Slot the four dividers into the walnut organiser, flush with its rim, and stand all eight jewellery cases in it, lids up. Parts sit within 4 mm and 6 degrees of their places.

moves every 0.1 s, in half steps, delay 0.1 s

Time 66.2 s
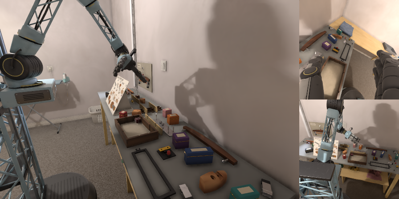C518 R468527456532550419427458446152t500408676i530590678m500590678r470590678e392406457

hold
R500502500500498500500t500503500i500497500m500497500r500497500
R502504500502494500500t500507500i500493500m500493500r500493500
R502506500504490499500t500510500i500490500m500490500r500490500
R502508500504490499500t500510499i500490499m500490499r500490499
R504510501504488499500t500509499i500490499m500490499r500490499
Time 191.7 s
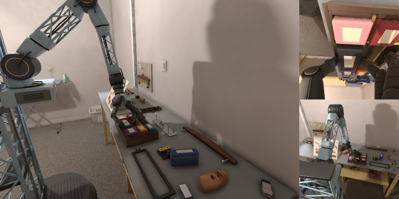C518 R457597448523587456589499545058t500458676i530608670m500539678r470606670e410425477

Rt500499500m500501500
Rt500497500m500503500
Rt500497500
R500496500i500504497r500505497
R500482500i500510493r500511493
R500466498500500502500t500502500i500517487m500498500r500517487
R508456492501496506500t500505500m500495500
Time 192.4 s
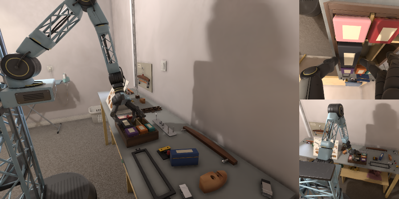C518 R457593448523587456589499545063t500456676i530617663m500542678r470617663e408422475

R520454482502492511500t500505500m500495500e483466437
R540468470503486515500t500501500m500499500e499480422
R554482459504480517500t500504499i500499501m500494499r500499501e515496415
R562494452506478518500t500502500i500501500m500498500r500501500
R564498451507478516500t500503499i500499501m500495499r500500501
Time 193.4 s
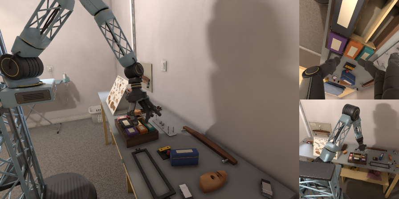C518 R486586427513595472565513575051t500462676i530620661m500536678r470623658e415424431

R577502441514470503500
R579502438514468501500i500503497
R586504435513466497500i500503497
R591504432512464492500i500503497e501558384
R594504429511462488500i500503497
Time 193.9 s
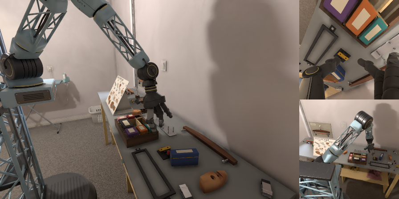C518 R509587411519598489539503592051t500462676i530617664m500536678r470623658e417437401

R597504423510460484500
R599506426507460477500i500505496
R596508427504464474500
R589510434498468473500i500506495
R580510444495472474500i500505496
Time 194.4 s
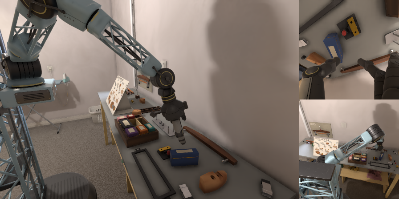C518 R535588391537593502506495600051t500462676i530620661m500536678r470623658e416457376

R564510459493476476500i500504496
R546508469494484482500i500503497e500540473
R530504484495490487500
R516504491
R508502502499498496500
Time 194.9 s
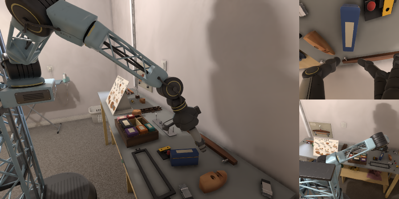C518 R547589383549587504492499600051t500462676i530624657m500536678r470623658e416467369

hold
R500500502
hold
R496500501
R480500500
R464498496
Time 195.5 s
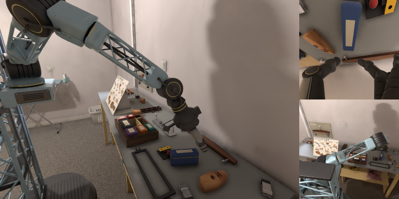C518 R547590383550587504492500600051t500462676i530624657m500536678r470623658e415466369

R450496493
R446498494
R452500495
R460500495
R472498498
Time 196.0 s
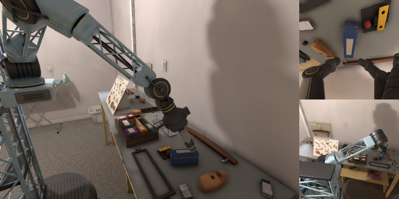C518 R534589381550586504492500600051t500462676i530624657m500536678r470623658e409456368

R480500500
R490500500
hold
hold
R500500500
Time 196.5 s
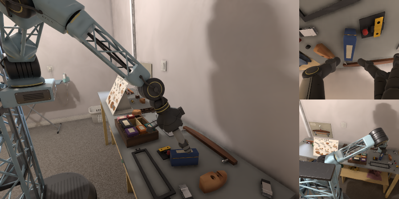C518 R531589381550587504492500600051t500462676i530624657m500536678r470623658e408455368

R498510500
R498522500
R498534500500502500500
R498538500t500501500m500499500
R498532500t500504500m500495500
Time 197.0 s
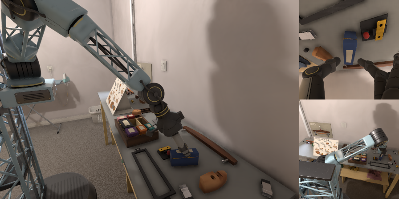C518 R530596381550587504493500600051t500462676i530624657m500536678r470623658e411457369

R498524500
R500512500t500504500m500495500
Rt500504500m500496500
Rt500504500m500496500
Rt500504500m500497500
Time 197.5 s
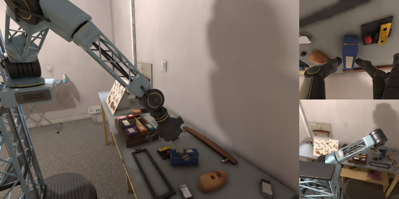C518 R530599381550587504493500600038t500467676i530624657m500529678r470623658e412459370

Rt500501500r500501499
Rt500504499i500497503m500493498r500499500
R500496500t500508498i500493506m500486496r500496503
R500488500t500511497i500493506m500483495r500493506
R500478500i500492506m500485495r500494505
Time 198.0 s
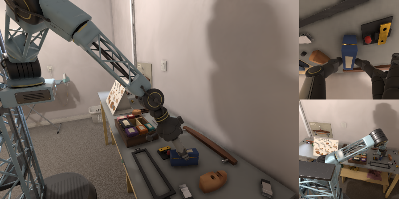C518 R530598381550587504493500600032t500470675i530619662m500525677r470616665e412458370

R498472502t500512497i500492506m500485495r500495504
R498470500t500511497i500492506m500486496r500495503
R500474500t500510497i500492505m500487496r500496503
R500482500t500509498i500492505m500487496
Rt500508498i500493504m500488497r500501499
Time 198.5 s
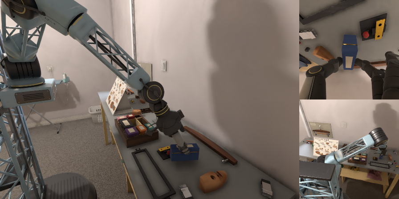C518 R530592381550587504493500600032t500470675i530607670m500525677r470607671e409455369

Rt500507498i500493504m500489497
Ri500494503m500490497
R500498500t500506499i500495502m500491498
R497484505500504500500t500505499i500496502m500492498e499482514
R493468513500510500500i500496502e501460533
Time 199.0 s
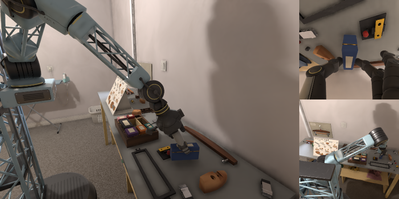C518 R530591381550587503494500600033t500470676i530598675m500526678r470603673e409454370

R489458522498514500500i500497501m500493498e503444552
R487454524498516502500t500504499i500500499r500506496e504438564
R483456531500520502500i500503498m500494498r500507495
R479456538500522502500i500505498r500508495
R472466551500526502500t500503499i500506498m500495498r500508494e509436605
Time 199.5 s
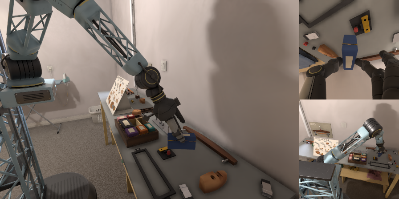C518 R526579388549587495510500599033t500470676i530598674m500526678r470605672e410437389

R466474560500528502500t500504499i500504498m500494498e509442608
R463480565500528502500m500493498e507450608
R462488569500528502500t500506499i500498501m500491498r500504498e504462599
R462496571499528504500t500506498i500496502m500490497r500503498e504474581
R462502571499528504500i500495503r500502499e501482560
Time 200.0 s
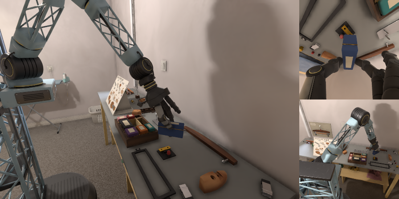C518 R516575405545588483535500594033t500470676i530600674m500526678r470609670e411424416

R457502581500530502500i500495502m500491498r500498501e501484562
R450504593502534502500t500505499m500492498r500499501
R444502604502538502500
R436500611502542502500
R432498614502546502500i500501500e496490575
